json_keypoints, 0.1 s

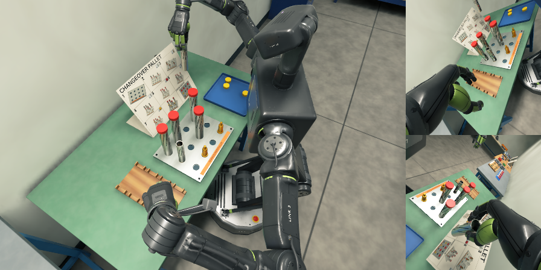R 391 -303 376, -1 0 -100, 25 97 0, 23, tips 15 25 124, 25 62 126, 6 65 125, -10 43 56, -22 42 50. L 353 387 336, 0 0 -100, -42 91 0, 52, tips 15 -14 124, 24 -80 125, 6 -80 125, -10 -40 66, -22 -39 59. Base. Camera 242 568 977, 4 -55 -83, -100 -7 0
{"right": {"points": [391.6, -302.2, 496.2, 385.3, -323.6, 376.3, 396.1, -281.6, 376.1], "thumb": [15.1, 25.5, 124.3], "index": [24.7, 62.5, 125.6], "middle": [5.6, 65.2, 125.0], "ring": [-10.4, 43.2, 55.7], "little": [-21.9, 41.8, 50.5]}, "left": {"points": [352.7, 386.9, 456.3, 338.1, 419.0, 336.1, 368.2, 354.1, 336.4], "thumb": [15.0, -13.5, 124.5], "index": [23.6, -79.9, 125.2], "middle": [6.1, -80.3, 125.0], "ring": [-9.6, -40.4, 66.3], "little": [-21.6, -39.3, 59.5]}, "base": [0.0, 0.0, 0.000]}

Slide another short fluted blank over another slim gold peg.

{"right": {"points": [385.4, -249.1, 503.3, 383.0, -262.4, 383.2, 387.7, -234.5, 383.3], "thumb": [17.1, 47.0, 118.2], "index": [22.3, 51.1, 121.8], "middle": [5.5, 55.3, 121.1], "ring": [-10.6, 43.5, 55.5], "little": [-21.5, 41.8, 50.4]}, "left": {"points": [352.5, 387.1, 456.2, 337.9, 419.3, 336.0, 368.1, 354.0, 336.4], "thumb": [15.1, -13.2, 123.7], "index": [23.3, -80.0, 124.7], "middle": [6.7, -80.6, 125.6], "ring": [-9.6, -40.4, 66.4], "little": [-21.5, -39.3, 59.5]}, "base": [-0.1, 0.2, 0.000]}
